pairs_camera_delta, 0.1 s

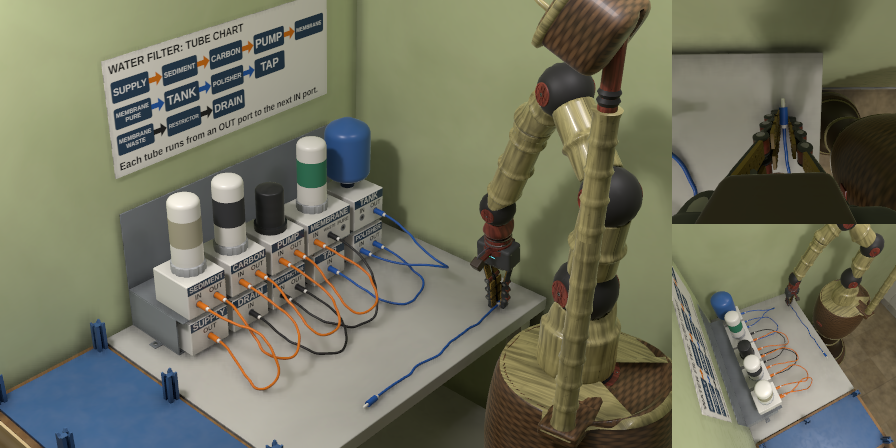R 395 181 2474, 11 78 61, 75 34 -57, 12. Camera 1418, 0 -87 -50

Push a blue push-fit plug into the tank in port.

position x=+0 y=-7 z=-5 rotation rx=-0.4 ry=+0.1 rz=-0.2 grip=-12
